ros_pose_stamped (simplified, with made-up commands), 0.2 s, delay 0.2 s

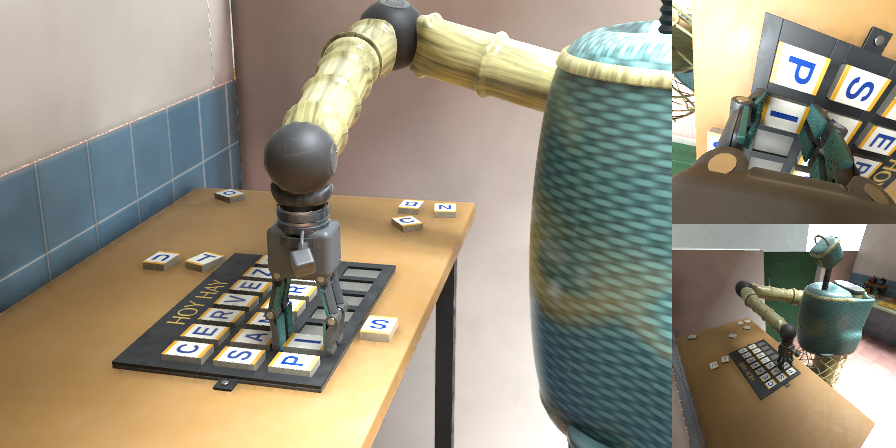R 383 282 24, 0 0 -100, 91 41 0, 54. Base. Camera -321 1038 508, 62 -72 -31, -76 -65 -3
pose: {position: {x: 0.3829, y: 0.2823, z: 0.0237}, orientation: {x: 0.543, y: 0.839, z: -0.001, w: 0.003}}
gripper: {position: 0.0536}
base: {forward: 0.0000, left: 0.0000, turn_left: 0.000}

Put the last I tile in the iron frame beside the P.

pose: {position: {x: 0.3828, y: 0.2823, z: 0.0230}, orientation: {x: 0.543, y: 0.839, z: 0.000, w: 0.003}}
gripper: {position: 0.0689}
